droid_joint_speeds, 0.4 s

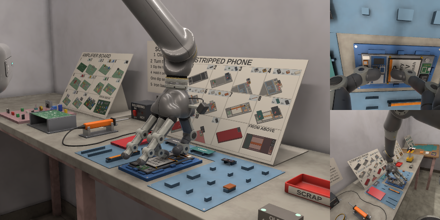R joints -50 59 -40 107 42 50 121, 527 142 19, -9 -4 -100, -92 -38 10, 18, tips 0 -20 156, 30 124 157, 0 21 160, -30 124 157. Torso joints 830. Base. Camera 204 -671 308, 35 92 -19, 94 -35 0

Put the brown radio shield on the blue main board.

[0.22, -0.15, -0.04, 0.11, -0.02, -0.05, -0.27, 0.80, 0.000, 0.009, -0.006, 0.000, 0.000, 0.000, 0.000, -0.005, 0.000, 0.000, 0.000, 0.000, 0.001, 0.000, 0.000, 0.000]
